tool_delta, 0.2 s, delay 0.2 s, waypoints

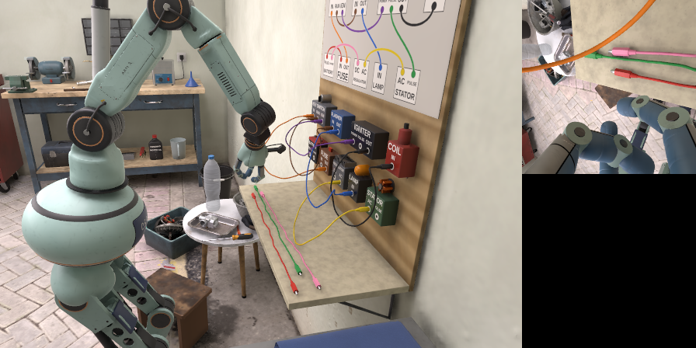R -30 452 1123, -10 86 50, -30 45 -84, 26, tips 0 29 102, 15 9 147, -15 9 147. Base. Camera 547, 0 37 93, 100 -1 0

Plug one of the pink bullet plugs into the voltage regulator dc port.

R506507521502496483501t500500500i500500500m500500500 B500500500
